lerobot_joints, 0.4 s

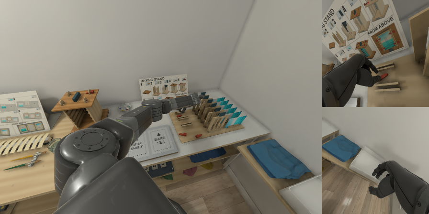R joints 110 66 -112 128 -123 86 -82, 417 -311 265, 0 0 -100, 83 -56 0, 34, tips 14 22 125, 23 71 125, 6 71 126, -10 40 66, -21 39 60. L joints 62 27 -66 45 28 -83 99, 608 396 65, 0 0 -100, -20 -98 0, 0, tips 15 -35 125, 16 -58 126, 6 -43 74, -10 -40 66, -22 -39 60. Torso joints 396. Base. Head 46 42. Camera 51 59 676, 52 53 -67, 72 -70 0
{"right_j1.pos": 110.1, "right_j2.pos": 66.2, "right_j3.pos": -112.4, "right_j4.pos": 128.2, "right_j5.pos": -123.2, "right_j6.pos": 85.9, "right_j7.pos": -81.8, "right_grip.pos": 35, "right_thumb_x.pos": 14.5, "right_thumb_y.pos": 22.3, "right_thumb_z.pos": 124.5, "right_index_x.pos": 23.5, "right_index_y.pos": 71.2, "right_index_z.pos": 125.4, "right_middle_x.pos": 6.1, "right_middle_y.pos": 71.2, "right_middle_z.pos": 125.6, "right_ring_x.pos": -10.1, "right_ring_y.pos": 40.1, "right_ring_z.pos": 65.8, "right_little_x.pos": -21.1, "right_little_y.pos": 38.8, "right_little_z.pos": 59.8, "left_j1.pos": 62.1, "left_j2.pos": 27.0, "left_j3.pos": -66.4, "left_j4.pos": 44.8, "left_j5.pos": 28.2, "left_j6.pos": -83.4, "left_j7.pos": 98.9, "left_grip.pos": 0, "left_thumb_x.pos": 15.1, "left_thumb_y.pos": -35.3, "left_thumb_z.pos": 124.8, "left_index_x.pos": 15.8, "left_index_y.pos": -57.8, "left_index_z.pos": 125.6, "left_middle_x.pos": 6.4, "left_middle_y.pos": -43.4, "left_middle_z.pos": 73.9, "left_ring_x.pos": -9.6, "left_ring_y.pos": -40.2, "left_ring_z.pos": 66.0, "left_little_x.pos": -21.5, "left_little_y.pos": -38.7, "left_little_z.pos": 60.0, "t1.pos": 396.3, "forward.pos": 0.0, "left.pos": 0.0, "turn_left.pos": 0.0, "pan.pos": 45.7, "tilt.pos": 41.7}

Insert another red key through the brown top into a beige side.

{"right_j1.pos": 110.1, "right_j2.pos": 66.2, "right_j3.pos": -112.4, "right_j4.pos": 128.2, "right_j5.pos": -123.2, "right_j6.pos": 85.9, "right_j7.pos": -81.8, "right_grip.pos": 36, "right_thumb_x.pos": 14.6, "right_thumb_y.pos": 22.3, "right_thumb_z.pos": 124.6, "right_index_x.pos": 23.4, "right_index_y.pos": 71.1, "right_index_z.pos": 125.4, "right_middle_x.pos": 5.6, "right_middle_y.pos": 71.6, "right_middle_z.pos": 125.6, "right_ring_x.pos": -10.1, "right_ring_y.pos": 40.2, "right_ring_z.pos": 65.5, "right_little_x.pos": -20.9, "right_little_y.pos": 39.2, "right_little_z.pos": 59.7, "left_j1.pos": 60.5, "left_j2.pos": 23.9, "left_j3.pos": -66.4, "left_j4.pos": 37.8, "left_j5.pos": 27.0, "left_j6.pos": -78.1, "left_j7.pos": 98.8, "left_grip.pos": 0, "left_thumb_x.pos": 15.1, "left_thumb_y.pos": -43.2, "left_thumb_z.pos": 125.0, "left_index_x.pos": 17.0, "left_index_y.pos": -51.4, "left_index_z.pos": 125.7, "left_middle_x.pos": 5.6, "left_middle_y.pos": -43.2, "left_middle_z.pos": 74.0, "left_ring_x.pos": -9.7, "left_ring_y.pos": -40.0, "left_ring_z.pos": 66.5, "left_little_x.pos": -21.4, "left_little_y.pos": -38.7, "left_little_z.pos": 60.1, "t1.pos": 396.3, "forward.pos": -0.1, "left.pos": 0.1, "turn_left.pos": 0.0, "pan.pos": 45.6, "tilt.pos": 41.7}
